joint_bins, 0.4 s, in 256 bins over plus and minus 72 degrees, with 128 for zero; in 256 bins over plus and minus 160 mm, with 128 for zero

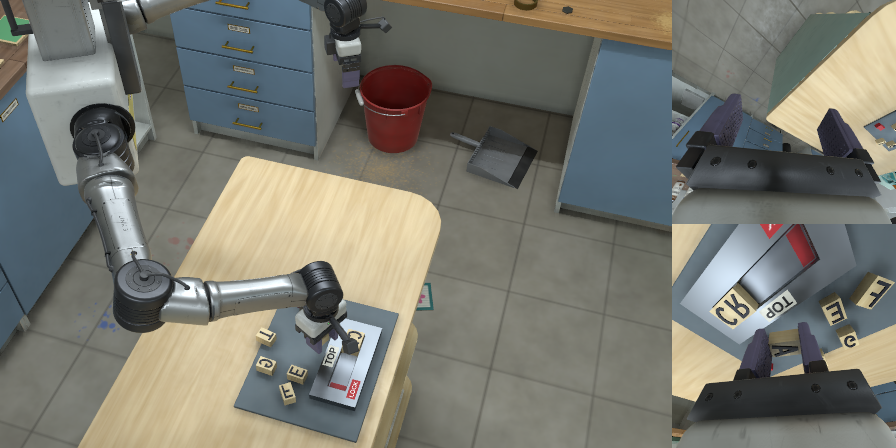R joints 94 86 -107 93 -90 77 -116, 412 -598 941, 0 0 -100, -84 -55 0, 35. L joints 98 12 -86 70 96 -98 59, 600 19 1122, 0 0 -100, 0 -100 0, 94. Torso joints 417. Camera 260 -1530 2368, 13 65 -75, 98 -21 -1

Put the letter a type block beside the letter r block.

127 121 128 113 132 127 188 0 128 128 128 128 128 128 128 255 128
